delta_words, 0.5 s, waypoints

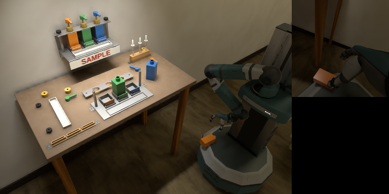R 534 1273 1087, -31 94 -16, -45 0 89, 88, tips 15 -5 124, 21 98 125, 4 98 125. Base. Camera 1720, 1 67 74, 100 -2 0

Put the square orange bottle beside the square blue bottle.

R right 1 down 93 tipaway 0 open 1t500500500i500500500m500500500 B500500500
